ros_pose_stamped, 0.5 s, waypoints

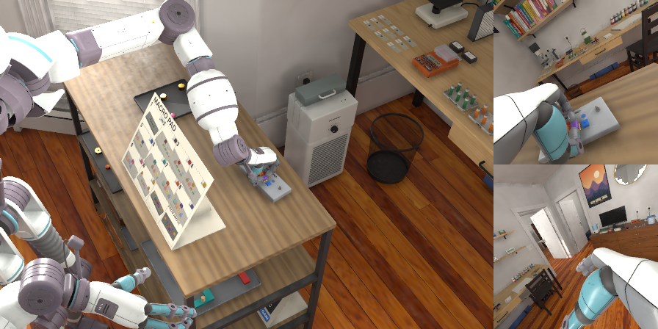R 651 -324 511, 41 70 -58, 88 -48 4, 119, tips 21 -14 152, 30 130 154, 6 130 155. L 661 438 28, 5 6 -100, -50 -86 -7, 4, tips 23 -40 132, 27 -73 135, 9 -56 79. Base. Camera 990 -926 1702, -18 63 -75, 95 30 2
right_pose: {position: {x: 0.6510, y: -0.3235, z: 0.5106}, orientation: {x: -0.761, y: -0.460, z: -0.402, w: 0.219}}
right_gripper: {position: 0.1190}
right_thumb: {thumb_x: 0.0213, thumb_y: -0.0136, thumb_z: 0.1519}
right_index: {index_x: 0.0299, index_y: 0.1296, index_z: 0.1536}
right_middle: {middle_x: 0.0058, middle_y: 0.1302, middle_z: 0.1545}
left_pose: {position: {x: 0.6614, y: 0.4384, z: 0.0281}, orientation: {x: -0.964, y: 0.261, z: -0.016, w: 0.034}}
left_gripper: {position: 0.0043}
left_thumb: {thumb_x: 0.0233, thumb_y: -0.0395, thumb_z: 0.1320}
left_index: {index_x: 0.0269, index_y: -0.0726, index_z: 0.1349}
left_middle: {middle_x: 0.0088, middle_y: -0.0558, middle_z: 0.0794}
base: {forward: 0.0000, left: 0.0000, turn_left: 0.000}

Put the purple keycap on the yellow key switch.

right_pose: {position: {x: 0.6530, y: -0.3220, z: 0.5113}, orientation: {x: -0.761, y: -0.461, z: -0.401, w: 0.218}}
right_thumb: {thumb_x: 0.0212, thumb_y: -0.0135, thumb_z: 0.1519}
left_pose: {position: {x: 0.6613, y: 0.4404, z: 0.0298}, orientation: {x: -0.965, y: 0.261, z: -0.014, w: 0.033}}
left_gripper: {position: 0.0000}
left_thumb: {thumb_x: 0.0259, thumb_y: -0.0510, thumb_z: 0.1284}
left_index: {index_x: 0.0289, index_y: -0.0627, index_z: 0.1306}
left_middle: {middle_x: 0.0088, middle_y: -0.0558, middle_z: 0.0793}
base: {forward: -0.0001, left: -0.0001, turn_left: 0.000}
